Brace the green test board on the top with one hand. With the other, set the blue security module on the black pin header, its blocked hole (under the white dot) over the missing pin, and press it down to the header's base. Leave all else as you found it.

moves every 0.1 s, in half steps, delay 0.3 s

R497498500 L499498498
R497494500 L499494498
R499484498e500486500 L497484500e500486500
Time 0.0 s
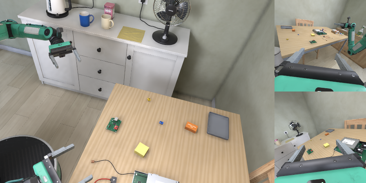C545 R473668329577509563562512423110e383742299 L429681463556524420419497442110e317689544

R499472498e500472503 L497470500e500472500
R497460500e500462500 L497460500e502462499
R497450500e508456494 L499452498e503458500
R499446498e510454493 L499446498e504456502
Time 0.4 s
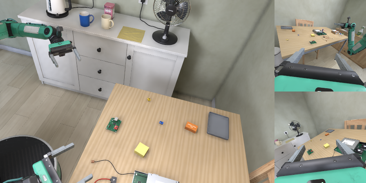C545 R473664329577509563562512423110e384739298 L429677463556524420419497442110e317686544

R499454498e503458498 L499454498e503458500
R497460500e498460501 L497460500e500460500
R497460500e498460501 L497460500e500462500
R497456500e502460499 L497456500e502460499
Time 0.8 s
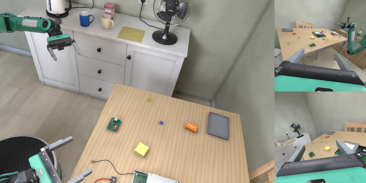C545 R473654329577509563562512423110e385729297 L430666462556524420419497442110e318676545

R499458498e500460500 L499458498e502460499
R499460498e500460503 L499460498e502460499
R497458500e501460502 L497458500e502460499
R497458500e500460500 L497458500e500462500
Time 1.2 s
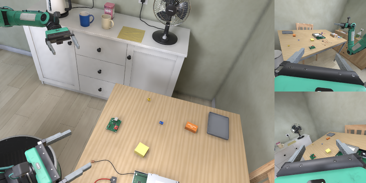C545 R473645329577509563562512423110e385720297 L429657463556524420419497442110e318667545

R499462498e497462502 L497462500e500462500
R499472498e490466510 L499470498e499466498
R497484500e490480510 L500484500e499480498
hold
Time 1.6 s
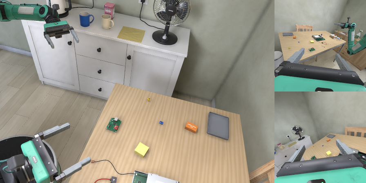C545 R473636329577509563562512423110e385711297 L429649463556524420419497442110e317658544

hold
hold
hold
hold
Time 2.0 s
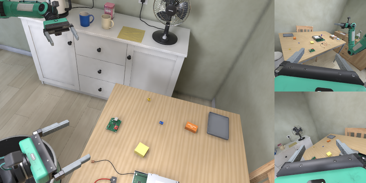C545 R473634329577509563562512423110e383709299 L430647463556524420419497442110e317656544

B501502498
B504507494
B508514488
B512521483
B516527477
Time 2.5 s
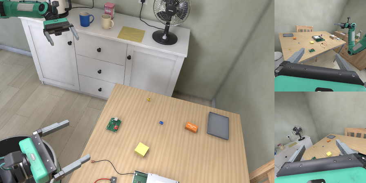C545 R473634328577509563562512422110e383709300 L430647463555524420418497442110e319656546

B520533471
B524539466
B527544463
B529548459
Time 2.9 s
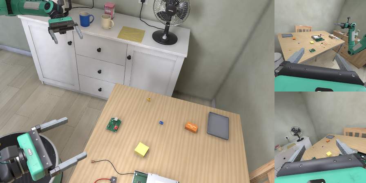C545 R470634332581509558557512419110e378709310 L435647468550524417415497447110e331656560

B532551455
B534554453
B535557451
B536558450
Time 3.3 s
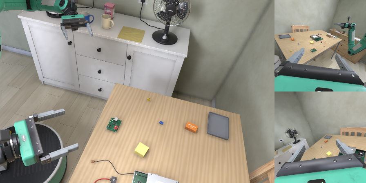C545 R464634339587509548547512412110e370709329 L447647479540524411409497458110e355656583

B537558449
L497498500 B537558449
B537558449
B535556451
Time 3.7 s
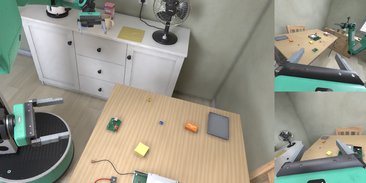C545 R459634349594509534533512406110e364709354 L463647490526524406404497473110e389656607

B533553454
B531550457
R498500497 B528546460
B526542463
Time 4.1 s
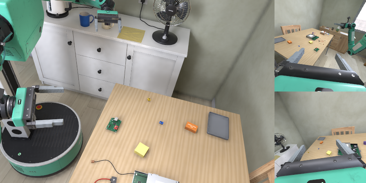C545 R455634360598509519518512402110e362709378 L481647498511524404401496488110e425655625

B522537468
B519531474
B515524480
B511518484
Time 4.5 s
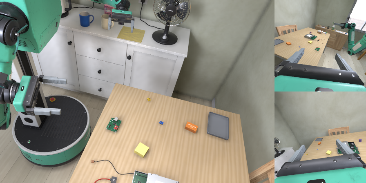C545 R453634368599509507506512401110e363709397 L495647503499524403400497500110e453655635

B506511490
hold
hold
hold
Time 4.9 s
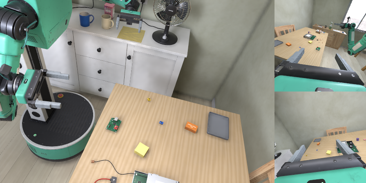C545 R453634373600509501500512401110e364709405 L503647504494524403400497506110e466655638

hold
hold
hold
hold
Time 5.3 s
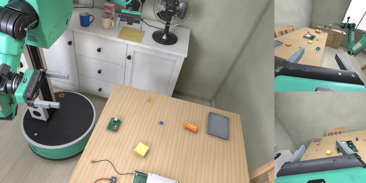C545 R452634372600509501500512401110e364709405 L502647504494524403400497506110e466655638

hold
R517510507498494504460 L497506482502502499460
R539522514493488507460 L496516463504502499460
R563536519489480513460 L496526442506504498460
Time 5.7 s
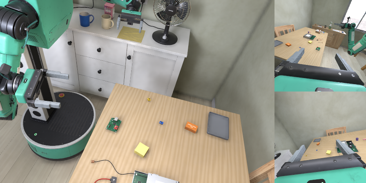C545 R453634372600509501500512401110e364709405 L503647504494524403400497506110e466655638

R579544525487474516460 L494534429508506497460
R584548526485474518467 L495536423510506497460
R584548529485474518500 L495536423510506497463
R584548532485472518500e544476447 L492536423509506496500
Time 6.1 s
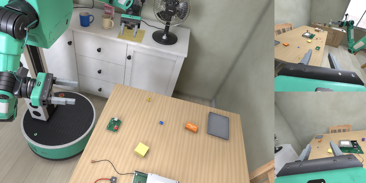C545 R466642377597519515514505401046e367706398 L502653492490528405400498509037e475659628

R582548530485472518500e552474449 L492536423509506496500
R583548527485474518500e555470449 L493536424510506497500
R583548527485474518500e561468452 L493536424510506497500
R581548528484472516500e569468456 L494536426509504496500
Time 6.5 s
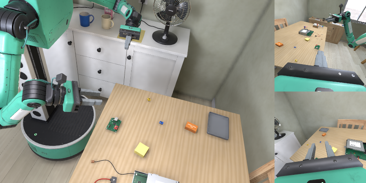C545 R486653384589534531534497406034e376701387 L501661474486535407401499514000e485663612

R580548527484472516500e575468464 L494538426509504496500
R580550527485474518500e582468474 L492540427509506499500
R580554527485474518500e586470483 L494542429509506499500
R577554526485474518500e590472493 L495542430508506497500
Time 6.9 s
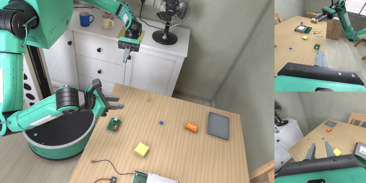C545 R505665389575549544554493416034e390694378 L500670457483543411402500519000e492665595

R577554526487476516500 L495544430509506496500
R576558525486476515500 L494548433509504496500
R573564524486476515500 L493552434508504497500
R571566524488478514500 L494554436508504497500
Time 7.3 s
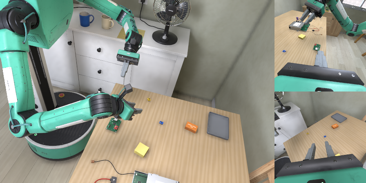C545 R523678395558563552570493429034e409688376 L499680440479549415403500524000e495667577

R565570523488478514500e586478532 L496558442508504497500
R564574521488480514500e587478539 L495562445506504498500
R558574520489482513500 L496562449506504498500
R549564517490484510500 L496552456e488508445
